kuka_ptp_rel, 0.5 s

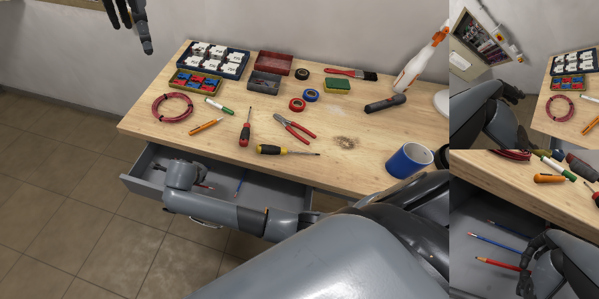R joints 8 12 -45 90 -12 -86 106, 491 -87 810, 0 25 -97, 57 -80 -21, 0, tips 17 35 108, 24 51 109, 6 44 64, -14 43 56. L joints 112 36 -80 74 -98 79 -117, 593 -84 1291, 0 0 -100, -100 0 0, 96, tips 17 13 122, 29 -106 123, 6 -107 125, -18 -107 121. Torso joints 773. Camera 116 -34 1517, 52 -26 -81, -45 -89 0

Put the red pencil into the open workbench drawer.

R: PTP_REL {A1 1.58, A2 -0.16, A3 -1.46, A4 -9.68, A5 3.39, A6 8.38, A7 2.79}
R: SET_thumb({thumb_x 0.7, thumb_y -0.9, thumb_z 0.8})
L: PTP_REL {A1 0.02, A2 -0.18, A3 -0.02, A4 -0.20, A5 -0.01, A6 0.01, A7 -0.03}
